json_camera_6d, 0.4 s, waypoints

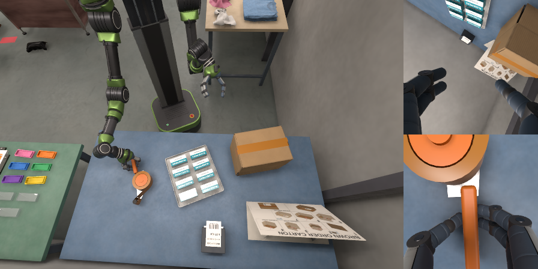R -416 196 1127, 15 63 76, -92 38 -13, 16, tips 0 -17 144, 12 16 146, -12 15 146. L 65 -205 929, 8 100 -3, 91 -6 41, 74, tips 0 47 146, 12 -45 146, -12 -44 147. Base. Camera 1910, -3 -42 -91
{"right": {"position": [-0.416, 0.196, 1.127], "rotation": [0.372, 0.678, -0.634, -0.916, 0.379, -0.132], "gripper": 0.016, "thumb": [0.000, -0.017, 0.144], "index": [0.012, 0.016, 0.146], "middle": [-0.012, 0.015, 0.146]}, "left": {"position": [0.065, -0.205, 0.929], "rotation": [-0.411, 0.057, 0.910, 0.908, -0.065, 0.415], "gripper": 0.074, "thumb": [0.000, 0.047, 0.146], "index": [0.012, -0.045, 0.146], "middle": [-0.012, -0.044, 0.147]}, "base": [0.000, 0.000, 0.000]}

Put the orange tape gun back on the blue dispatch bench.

{"right": {"position": [-0.417, 0.197, 1.127], "rotation": [0.372, 0.672, -0.640, -0.916, 0.376, -0.138], "gripper": 0.001, "thumb": [0.000, 0.004, 0.135], "index": [0.012, -0.004, 0.137], "middle": [-0.012, 0.003, 0.142]}, "left": {"position": [0.065, -0.204, 0.929], "rotation": [-0.411, 0.056, 0.910, 0.908, -0.065, 0.414], "gripper": 0.074, "thumb": [0.000, 0.046, 0.145], "index": [0.012, -0.045, 0.146], "middle": [-0.012, -0.045, 0.147]}, "base": [0.000, 0.000, 0.000]}
